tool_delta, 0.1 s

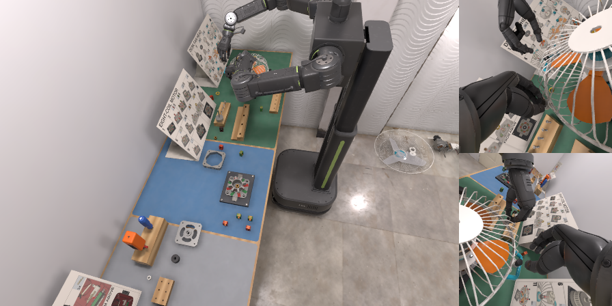R -101 897 1285, -3 100 -5, -49 -6 -87, 22, tips 12 22 105, 20 57 106, 5 57 105, -8 34 55, -18 33 50. L -68 943 1161, -8 100 1, 75 7 -66, 7, tips 12 -28 105, 21 -49 105, 6 -47 105, -9 -36 47, -18 -35 42. Base. Camera 1127, -8 82 57, 100 9 0

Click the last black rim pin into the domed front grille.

R500500500t500500500i500500500m500500500r500500499l500500500 L500501510500500500493t502484495i497511495m500506497r500500500l500500500
